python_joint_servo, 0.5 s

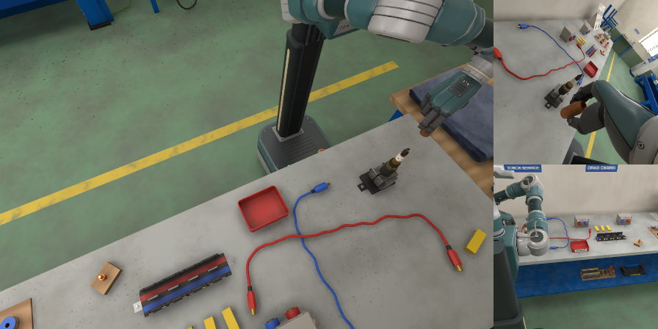R joints 116 1 -115 92 -76 103 -21, 481 30 1015, 0 -2 -100, 19 -98 2, 17, tips 15 30 124, 24 65 125, 6 60 125, -10 43 56, -22 42 50. Torso joints 681. Base. Camera 667 -576 1608, -43 16 -89, 41 91 -3
arm.servo_j([2.033, 0.026, -2.013, 1.611, -1.322, 1.794, -0.361])
arm.gripper.move(0.017)
arm.move_thumb(0.015, 0.030, 0.124)
arm.move_index(0.024, 0.065, 0.125)
arm.move_middle(0.006, 0.060, 0.125)
arm.move_ring(-0.010, 0.043, 0.056)
arm.move_little(-0.022, 0.042, 0.050)
torso.move(0.681)
base.move(0.000, 0.000, 0.000)

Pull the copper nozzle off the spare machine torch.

arm.servo_j([1.728, -0.026, -1.991, 1.551, -1.550, 1.795, -0.240])
arm.gripper.move(0.002)
arm.move_thumb(0.017, 0.049, 0.118)
arm.move_index(0.022, 0.052, 0.121)
arm.move_middle(0.006, 0.054, 0.122)
arm.move_ring(-0.011, 0.044, 0.055)
arm.move_little(-0.022, 0.041, 0.051)
torso.move(0.682)
